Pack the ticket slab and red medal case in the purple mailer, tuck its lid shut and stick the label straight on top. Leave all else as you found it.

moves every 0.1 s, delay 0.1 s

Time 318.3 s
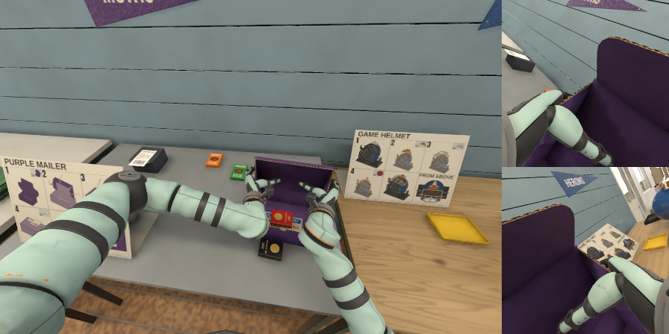C542 R551606350475517595597500525081t513489603i517585605m503589605e567627241 L512606360567518572573500432081t513510603i517417605m504411605e433573313 E509535

R494501497504499499500 L502501496504501499500
R493504495507500498500 L502503493508501498500
R493506492510500497500i500489502 L502506489511501497500
R492507490511499497500 L501508487511501496500
R492509488509498497500 L500510486509501497500e506513496
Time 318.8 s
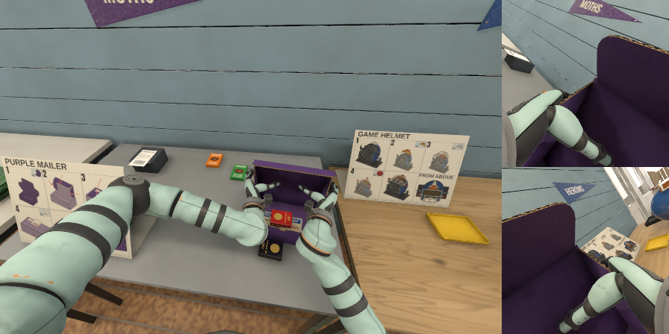C542 R550607348477508597597495524081t513489603i518585605m503589605e568628237 L512607358568509573573505432081t513510603i519415605m504411605e435577312 E509535

R491511487505498498500i498488503e494505484 L499511485505501498500e505511497
R492511488501499500500e489505484 L499512486i497511502
R492509490498499501500i497487503 L500510489499500500500
Ri497487502 L501505494498500500500
R495502501 Li497510502
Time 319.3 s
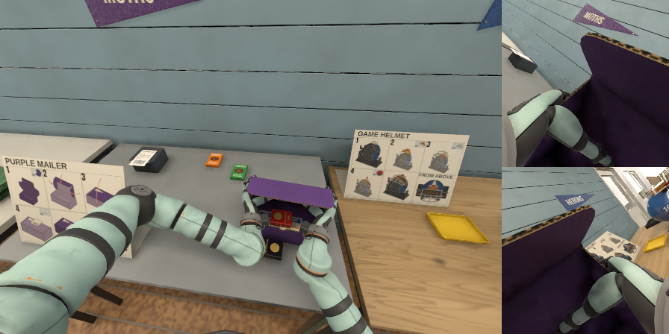C542 R548612341476502597597490524081t513489603i519588605m503589605e566630229 L510613351568502574573509433081t513510603i519416605m504411605e435582311 E509535

Li497511502
Ri498488503
Ri498489502 Li497511502
Li497511502
Ri499488502
Ri499488503
Ri499489502
Li497511502
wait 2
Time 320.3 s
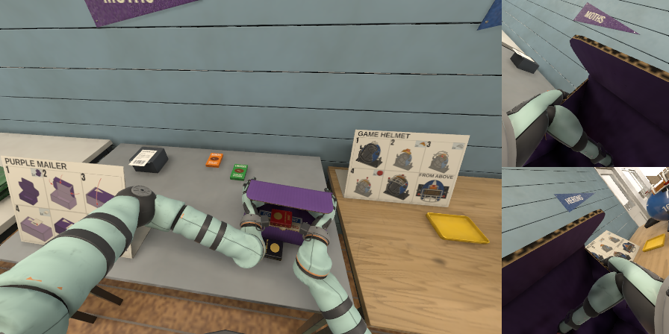C542 R547612340476502597597491524081t513489603i518585605m503589605e566630228 L509613350567502574573508433081t513510603i517416605m504411605e435582310 E509535

hold
hold
hold
Li498511502
hold
Ri500490502 Li499511502
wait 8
Ri499489502
hold
hold
hold
hold
hold
hold
R495505497497499501500 L502504495497501500500
R494510492494499501500i498490502 L501509491495501501500
R493512491494499502500i498490502 L500511490494501501500i498510502
R495512491494499502500 L499511491493501501500
R504507493 L493505496m499501501
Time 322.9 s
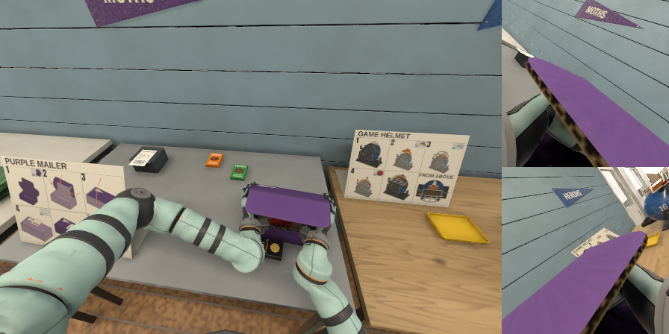C542 R547616337476508597597494524081t513489603i517584605m504591605e564630225 L509617348567508573573505432081t513510603i518416606m504410605e434583310 E509535

R512501495498497500500 L486499501499503500500e485493500
R514497491500493499500 L483496498501508500500e477488500
R513495485502488499500 L483493492503512500500i499501500e471486499
R512494482503484499500i500499500e537493478 L483491488504515500500i501490498e469484498
R512493482503482498500i501509499e534490477 L482491487504517500500i502487497
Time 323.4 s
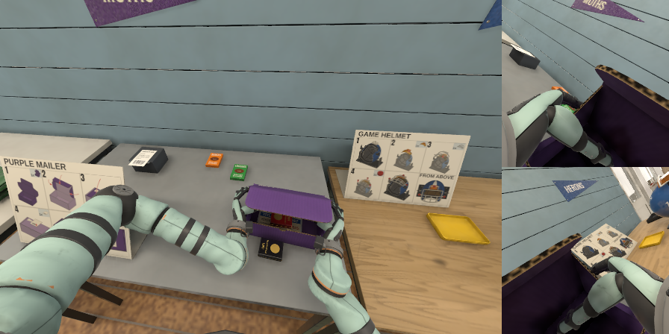C542 R552617332466511593594494535080t513489603i516575607m503590605e575629217 L502618345575510566565505425080t513510603i516425607m503411606e424579309 E509535

R512494483501482498500i501513498e538486480 L482492490503518501500i502489498
R514494485500482499500i501512498e543482486 L481493493501518502500i501494499
R516493488498482499500e548476492 L481493496499518502500
R517492490496483499500e551469497 L481492499497518503500
R518493491495483499500e550463500 L480492500496518503500
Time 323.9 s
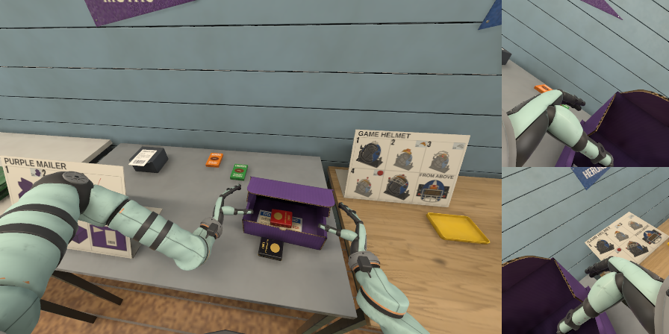C542 R558614323437511576576492564081t513489603i517587605m503589605e597620208 L492613340592510538537509407081t513510603i518412605m503411606e407565307 E509535

R518493491495483499500 L479493500496518503500
R517492491495483499500 L480493501496517503500
R517492491495484499500 L481493501496516504500
R514494493496487499500 L484494500497514503500
R510495495497490499500 L488496500498510502500
